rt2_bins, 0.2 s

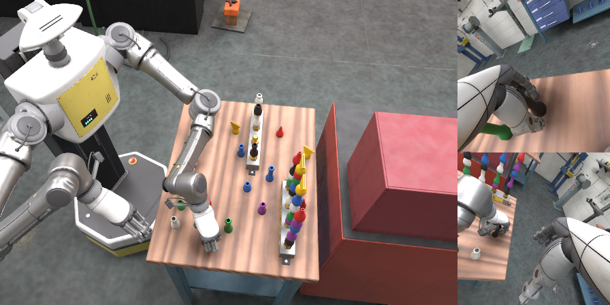R 511 -300 263, 0 0 -100, 100 0 0, 104, tips 9 -10 133, 25 112 135, 7 113 135, -11 113 131. L 674 -174 21, 0 0 -100, -84 55 0, 39, tips 14 -23 134, 25 -78 135, 7 -78 136, -11 -44 71. Base. Camera 943 -506 1196, -26 48 -83, 88 48 0

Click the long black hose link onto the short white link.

0 128 128 128 128 128 128 0 128 128 128 128 128 128 128 128 128 128 128 128 128 128 127 128 128 128 178 128 127 128 128 130 128 128 130 128 128 128 128 128 128 128
